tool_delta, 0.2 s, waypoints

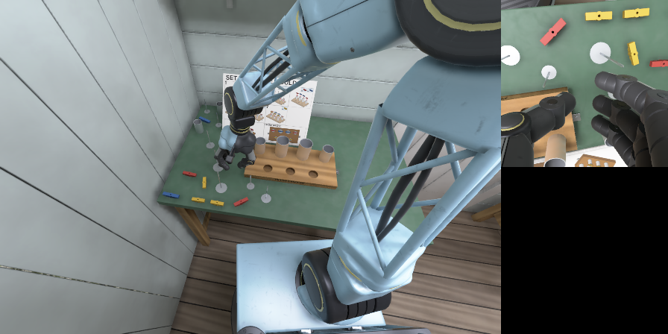R -57 604 454, -14 99 4, -94 -15 30, 20, tips 0 -23 176, 30 21 178, 0 20 178, -30 21 178. Base. Camera 746, 0 82 58, 100 0 0

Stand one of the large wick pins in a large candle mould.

R540556514499501500499t500500500i500500500r500500500 B500500500
